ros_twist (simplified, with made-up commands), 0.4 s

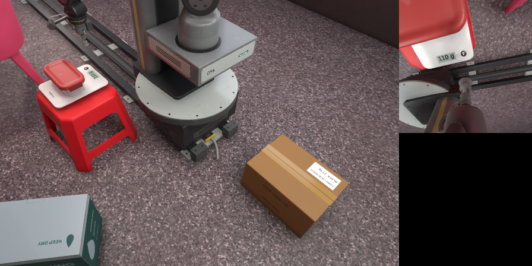R -297 -267 389, 0 0 -100, -100 -3 0, 40. Camera 697 -600 1011, -46 45 -77, 67 74 3

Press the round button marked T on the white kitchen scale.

twist: {linear: {x: 0.000, y: 0.044, z: 0.096}, angular: {x: 0.00, y: 0.00, z: 0.00}}
gripper: {position: 0.040}
